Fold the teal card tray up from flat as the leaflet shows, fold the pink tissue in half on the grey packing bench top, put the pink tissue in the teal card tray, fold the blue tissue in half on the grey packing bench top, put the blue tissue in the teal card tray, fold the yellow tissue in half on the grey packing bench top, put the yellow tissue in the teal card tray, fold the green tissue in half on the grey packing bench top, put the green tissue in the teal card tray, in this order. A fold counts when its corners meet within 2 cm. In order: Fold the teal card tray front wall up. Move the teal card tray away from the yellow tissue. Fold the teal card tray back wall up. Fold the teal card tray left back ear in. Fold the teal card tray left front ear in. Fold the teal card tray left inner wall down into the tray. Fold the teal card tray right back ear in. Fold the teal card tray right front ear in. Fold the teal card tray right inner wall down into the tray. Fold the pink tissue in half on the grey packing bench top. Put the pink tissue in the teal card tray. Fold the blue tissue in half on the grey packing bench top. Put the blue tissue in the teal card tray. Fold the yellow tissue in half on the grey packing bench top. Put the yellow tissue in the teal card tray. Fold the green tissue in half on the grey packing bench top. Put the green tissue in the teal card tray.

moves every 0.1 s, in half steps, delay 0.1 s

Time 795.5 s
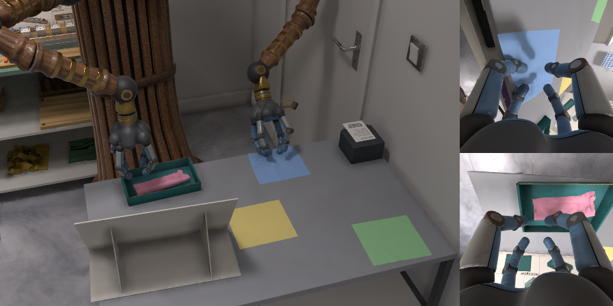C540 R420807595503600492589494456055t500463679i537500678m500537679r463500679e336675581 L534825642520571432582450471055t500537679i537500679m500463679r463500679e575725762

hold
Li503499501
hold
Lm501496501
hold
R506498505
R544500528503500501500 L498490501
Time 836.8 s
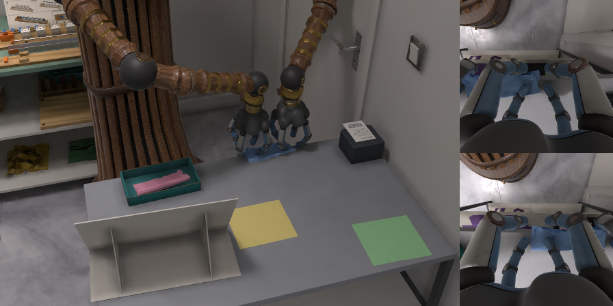C540 R511828649492599508587511452054t500463679i537500679m500537679r463500679e429720601 L549829660502599511548489587054t500537679i537500679m500463679r463500679e579702734

R496500505m500502500 L498498504
R495500506 L496498505
R495500506m500502501 L496500505m501499500
R496500505 L498500504
hold
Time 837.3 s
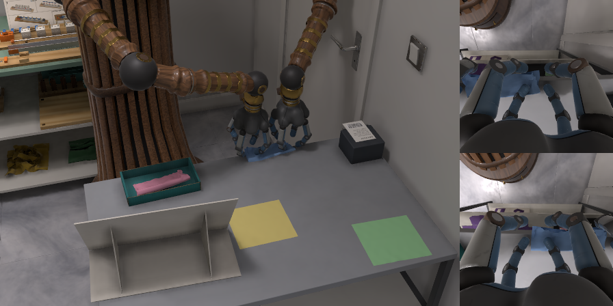C540 R511829650492599508587511452055t500463679i537500679m500538678r463500679e429721601 L548829661502599511548489587054t500537679i537500679m500463679r463500679e579702735

R497500502496500498500 L497500502497500499500
R494504502475500488500 L499504506473502496500
R493510500454500478500 L500508507448502495500
R493510505447498476500e548470530 L498510511441502492500
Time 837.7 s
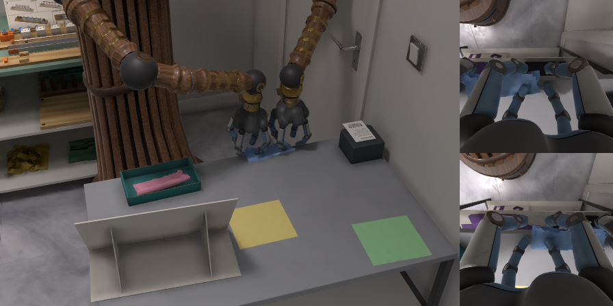C540 R511829650494600505587508451055t500463679i537500679m501537679r463500679e430719601 L549829660502600508549492587054t500537679i537500679m500463678r463500679e580703740

R494512509448498480500e563480549 L495510511443500488500m499499501
R495512506448500485500m499500500 L493510507447500486500m499500500
R496512505449500486500 L495512503448500485500
R498512501451500485500 L496512501448500485500
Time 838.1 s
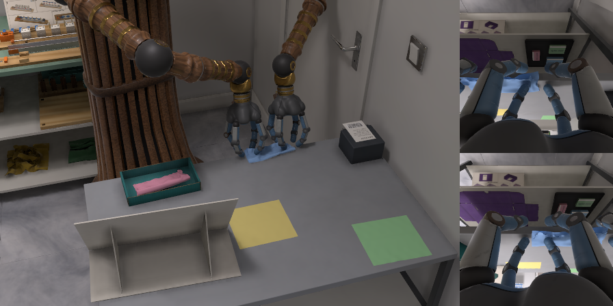C540 R510831650509594467586476455056t500463679i537500679m500538679r463500679e442715610 L549831661509594467550524583055t500537679i537500679m500462679r463500679e575717772

R498514501451500485500e561526585 L496512501449498486500e406612628
R499514503451500485500t500503500i496500500m500496500r503500500e558530591 L497510499451498485500t500497500i496500500m500503500r504500500e401598610
R500510500452500487500t500508500i491500500m500490500r509500500e550540594 L497510499451500485500t500492500i490500500m500509500r509500500e389598596
R501508497453500488500t500511500i487500500m500487500r512500500e540544589 L494508499454500486500t500489500i487500500m500512500r512500500e378600584
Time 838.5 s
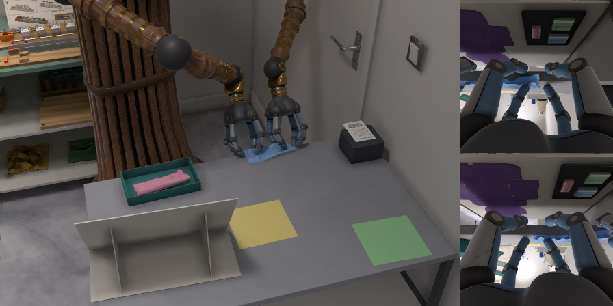C540 R511834649519572433582451471054t500464679i536500679m500537679r464500679e454720627 L549834660519572433554549568054t500536679i536500679m500463679r463500679e557739799

R501504502464500491500t500512500i487500499r505500500e527536571 L493504500466500489500t500488501i487500500m500513500r513500500e400578556
R501500504478500493500t500512500i487500499m501502499r497500499 L491500501478500493500t500488500i486500499m500513499r513500499e438546530
R501498502t500512500i488500499 L494498502t500488500i487499499m500500499r500500499e475518513
R501496502t500501499i497500499m500492498r507500499 L494498499t500496498i490498496m501506497r507500497e498502501
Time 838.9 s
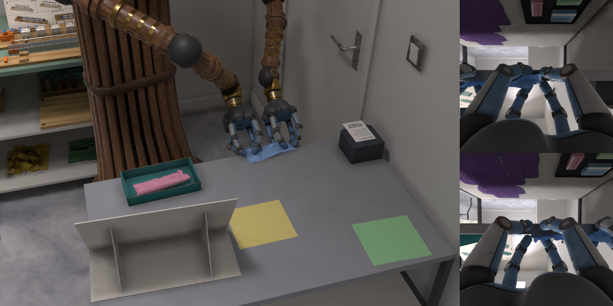C540 R511835649524551417578439485030t500478679i521500679m500528680r471500679e460727641 L548834660523551417558561554026t500522679i525502681m499476680r476500680e538754812

R500494500t500501497i493500495m500484496r515500497 L496496498t500495497i487498494m501511496r512501495e508494494
R501494502t500503496i491501494m500481494r518500495 L496494498r513501496e511492495
R502494503t500504498m500488496 L497494499m501509497e511492495
R501496504t500501500i499500500m501495499r503500499 L497496499e511492495
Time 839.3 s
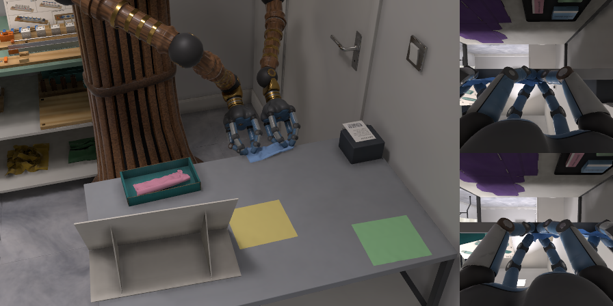C540 R512834650524550417578439485015t500484676i513500675m499518677r481500676e461726642 L547834660523550417559561553011t500514677i514502677m499483677r483499677e539753812

R498496504t500499501 L498496501e513490494
R498496504 L497496502e514490493
Rm501498499 L497496502e514490493
R497496502t500501500i498500500m501497499r501499500 L497496502i497499498m500502499r502500499e514490495
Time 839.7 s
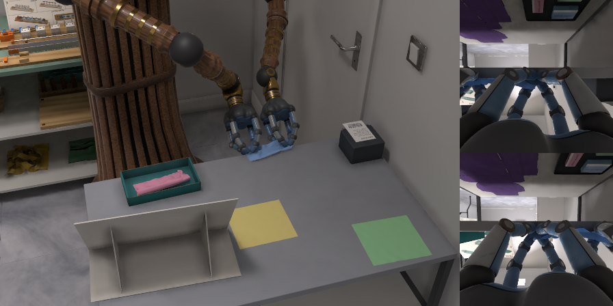C540 R512833650524550417578439485011t500485676i512500675m499515676r485501675e461726642 L547833660523550417559561553008t500513676i512501677m500486676r487500676e542751811

R497494502t500502499i497500499m501496498r503499499 L497496502t500501501i499499499m500501500r501500500e508492497
R498494504t500503499i496501498m501495497r504500499 L497494502e503494501
Rt500504498i495501497m501494496r504500498 Li498499499e501496502
R497498502m501494497r504500498 L498496501t500499499i497499499m500502499r502500499
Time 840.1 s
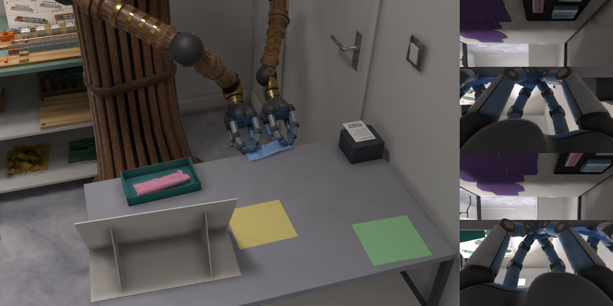C540 R512832651524550417578439485009t500486676i511499675m499514676r486500675e461726642 L547832660523550417558561553008t500514677i513501677m500486677r487500677e543749810

L498496501
Rt500502499 Lm500503499r502500499
Rm501494497
Lt500498500i496499498r503500499
